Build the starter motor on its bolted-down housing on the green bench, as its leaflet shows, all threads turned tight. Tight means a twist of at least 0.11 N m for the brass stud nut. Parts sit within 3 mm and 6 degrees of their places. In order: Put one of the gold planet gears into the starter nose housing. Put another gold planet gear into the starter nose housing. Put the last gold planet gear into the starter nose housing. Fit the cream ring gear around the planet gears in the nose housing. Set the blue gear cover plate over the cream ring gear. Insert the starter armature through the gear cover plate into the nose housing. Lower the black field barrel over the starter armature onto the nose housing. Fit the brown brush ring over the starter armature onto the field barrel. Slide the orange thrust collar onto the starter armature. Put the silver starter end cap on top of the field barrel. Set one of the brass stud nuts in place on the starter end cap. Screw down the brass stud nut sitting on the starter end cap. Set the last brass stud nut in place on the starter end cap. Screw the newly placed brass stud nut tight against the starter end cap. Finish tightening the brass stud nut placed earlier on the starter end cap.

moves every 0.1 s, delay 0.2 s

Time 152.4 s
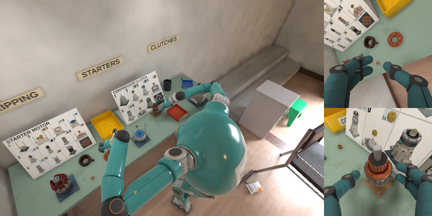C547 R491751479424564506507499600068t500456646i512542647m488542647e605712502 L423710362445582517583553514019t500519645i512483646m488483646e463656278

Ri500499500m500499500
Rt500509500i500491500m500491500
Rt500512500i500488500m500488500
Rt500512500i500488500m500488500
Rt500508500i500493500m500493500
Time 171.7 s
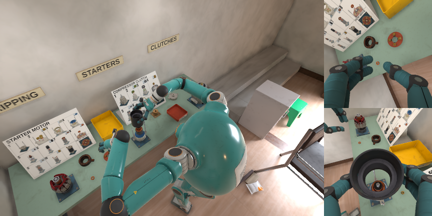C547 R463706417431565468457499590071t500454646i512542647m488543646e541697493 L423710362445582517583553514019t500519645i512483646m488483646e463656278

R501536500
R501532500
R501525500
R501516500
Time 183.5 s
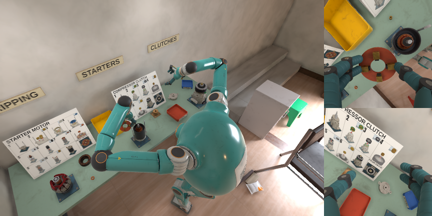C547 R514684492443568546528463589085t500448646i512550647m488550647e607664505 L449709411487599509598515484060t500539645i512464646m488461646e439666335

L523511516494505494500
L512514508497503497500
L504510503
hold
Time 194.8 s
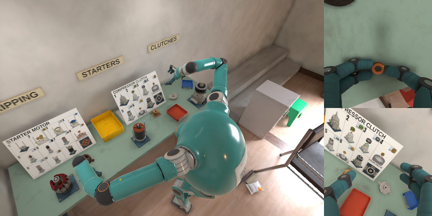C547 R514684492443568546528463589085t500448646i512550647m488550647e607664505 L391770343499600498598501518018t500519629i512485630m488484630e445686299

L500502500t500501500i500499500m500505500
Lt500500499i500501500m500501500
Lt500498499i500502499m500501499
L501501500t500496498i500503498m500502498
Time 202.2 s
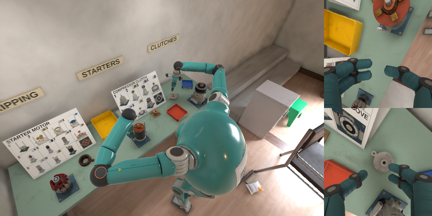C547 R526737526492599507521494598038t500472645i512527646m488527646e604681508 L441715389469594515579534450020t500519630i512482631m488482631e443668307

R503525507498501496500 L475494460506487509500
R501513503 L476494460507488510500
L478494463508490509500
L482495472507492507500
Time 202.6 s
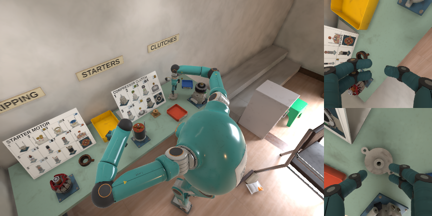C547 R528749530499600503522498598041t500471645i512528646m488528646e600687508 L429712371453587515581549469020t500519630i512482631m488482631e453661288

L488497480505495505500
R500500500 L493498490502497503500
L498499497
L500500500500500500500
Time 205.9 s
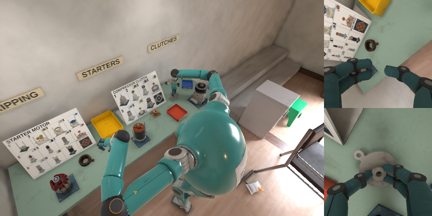C547 R528756530499600503519497598018t500482644i512517646m488517646e600690508 L423710362445582518579558480020t500519630i512482631m488482631e463656278

R489474462504499507500
R488479454505499509500
R487481452505499510500
R487483452505499509500
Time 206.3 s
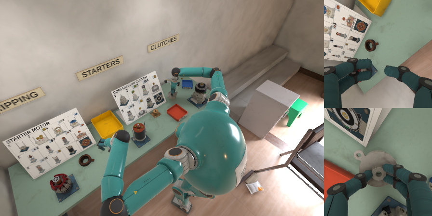C547 R523744515489599509518493598018t500482644i512517646m488517646e605684507 L423710362445582518579558480020t500519630i512482631m488482631e463656278

R486483452504499509500
R485483452504498509500e489500502
R485483453503498509500
R484483453502498509500
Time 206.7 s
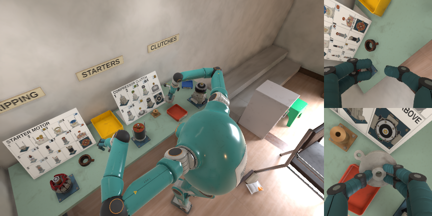C547 R517737494475595516518488598018t500482644i512517646m488517646e603683508 L423710362445582518579558480020t500519630i512482631m488482631e463656278

R483483453502499508500
R481482454501498508500
R480482455499498507500
R479482456498498506500
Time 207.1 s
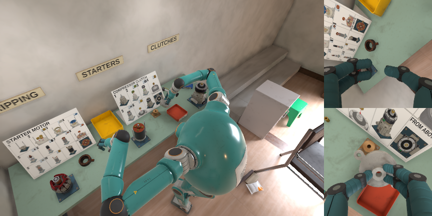C547 R509729474462591518517487598018t500482644i512517646m488517646e589688509 L423710362445582518579557480020t500519630i512482631m488482631e463656278

R477481458497497504500
R474481459496497501500
R471480459496498498500e442483484
R470480460497498495500e444468481
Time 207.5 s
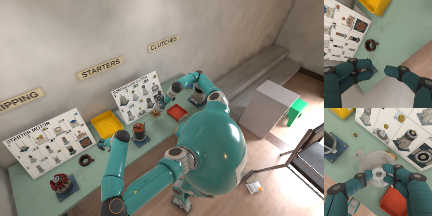C547 R498721456457589513514492599018t500482644i512517646m488517646e566691505 L423710362445582518579558480020t500519630i512482631m488482631e463656278

R469479462497498492500e449458477
R467479463497499490500e452460471
R466479464497499488500e455463465 L500500500
R466480464497499486500e458467461
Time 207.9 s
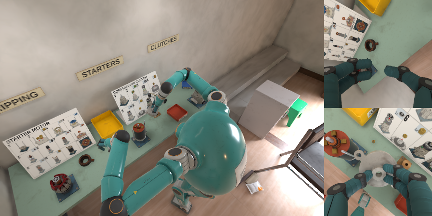C547 R485712439467594509511495599018t500482644i512517646m488517646e542675495 L423710362445582518579558480020t500519630i512482631m488482631e463656278

R466480464497498486500e461468456
R465483465497498486500e464474452
R465488466498499486500e468476447
R475511476498500490500e479490463
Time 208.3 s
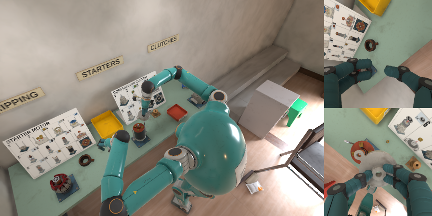C547 R469704423489599504508497600018t500482644i512517646m488517646e524661476 L423710362445582518579558480020t500519630i512482631m488482631e463656278

R486530488499500496500
R495533497499500499500
R499524500
R500512501
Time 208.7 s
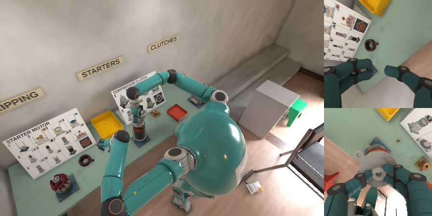C547 R462713416499600502507498600018t500482644i512517646m488517646e517662466 L423710362445582518579557480020t500519630i512482631m488482631e463656278

R500504500
hold
hold
hold
R500500500
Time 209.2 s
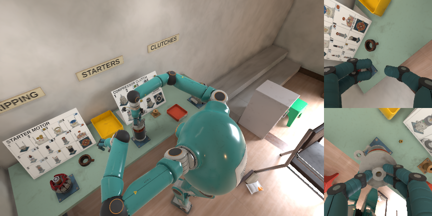C547 R462716416499600502507498600018t500482644i512517646m488517646e517664466 L423710362445582518579558480020t500519630i512482631m488482631e463656278

R500501500
R500503501501500499500
R500505501
R500505500500500500500
R500505499
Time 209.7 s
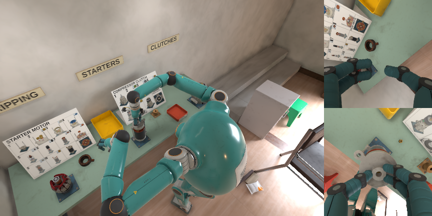C547 R462718417499600503508497600018t500482644i512517646m488517646e517665466 L423710362445582518579558480020t500519630i512482631m488482631e463656278

R500505500
R500505500
R500505500
R500505500
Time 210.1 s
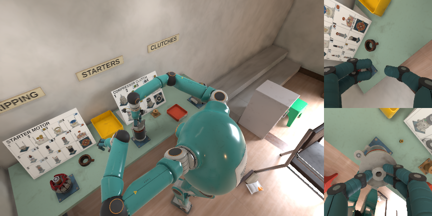C547 R462720417499600502508498600018t500482644i512517646m488517646e517666466 L423710362445582518579558480020t500519630i512482631m488482631e463656278

R500505500
R500504500
R500504500
R500504500
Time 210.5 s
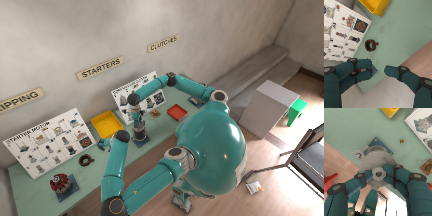C547 R462722417499600502508498600018t500482644i512517646m488517646e516667467 L423710362445582518579558480020t500519630i512482631m488482631e463656278

hold
hold
R500502500
Rt500507498i500494498m500494499 L498500495
Rt500499500i500499500m500499500 L495500486498499502500
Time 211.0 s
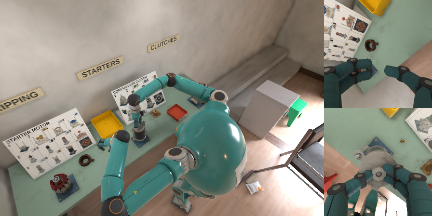C547 R462723417499600502508498600018t500482644i512517646m488517646e516668467 L423710362445582518579558480020t500519630i512482631m488482631e463656278

R500499500t500498500i500501500m500501500 L490500475496499503500
R500493500t500497500i500503500m500503500 L486500465495498504500
R502485503500500501500t500497500i500504500m500504500 L486499464495498504500
R505477507501499504500 L490499471495498503500
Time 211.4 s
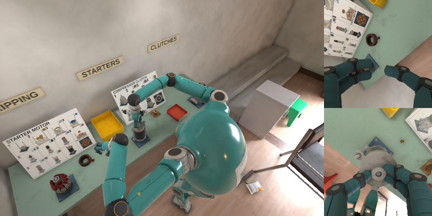C547 R462722417499600502507498600023t500479644i512519646m488519646e516667467 L419710352442580513577560479020t500519630i512482631m488482631e471652273

R510479517501498508500t500502500i500499500m500499500 L494500482
R516487528501496512500t500502501i500499500m500499500 L497500492
R520495535502495515500t500501501
R522499537503495516500
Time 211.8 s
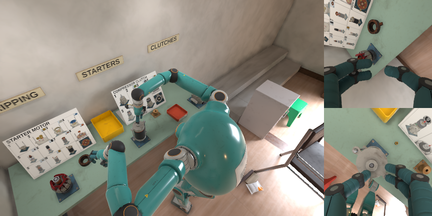C547 R466714424487599504504497600024t500479645i512520646m488520646e524662477 L416710342439579508576561478020t500519630i512482631m488482631e477648270

R523499538503495516500
R524500540504494515500
R525501542505494513500
R525501543506495509500
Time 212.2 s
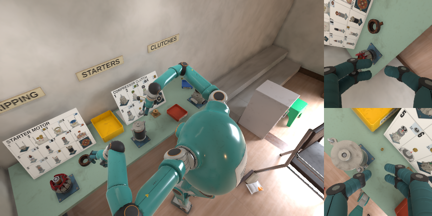C547 R476713440463593507497492600024t500479645i512520646m488520646e544663495 L416710342439579508576561478020t500519630i512482631m488482631e477648270

R524500543508496505500
R524500543510496503500e546494515
R525500543512497502500
R525500543513497502500
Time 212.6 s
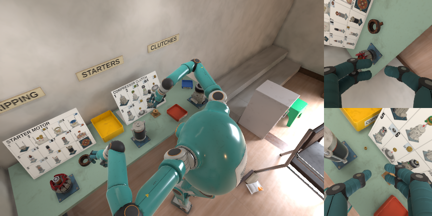C547 R487714459453587514492480598024t500479645i512520646m488520646e566663505 L416710343439579508576561478020t500519630i512482631m488482631e477648270

R524501543513497503500
R523500543513497503500
R521500537511498502500
R516500527508499502500
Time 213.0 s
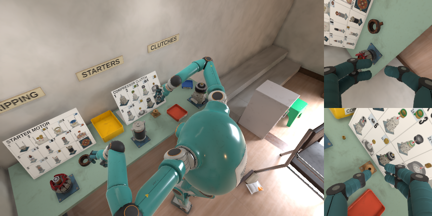C547 R498714478448581528488461591024t500479645i512520646m488520646e587662507 L416710343439579508576561478020t500519630i512482631m488482631e477648270

R510500517506499501500
hold
hold
hold
